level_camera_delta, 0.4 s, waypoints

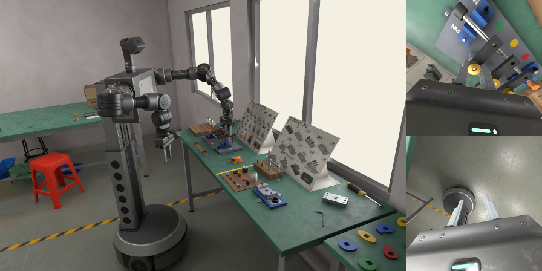R -224 593 1262, 0 100 0, -34 0 -94, 41. L 126 709 1844, 0 100 0, -75 0 67, 27. Base. Camera 810, -3 36 93, 100 7 0

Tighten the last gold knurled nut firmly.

R499500500 L500493500500501500515 B500500500
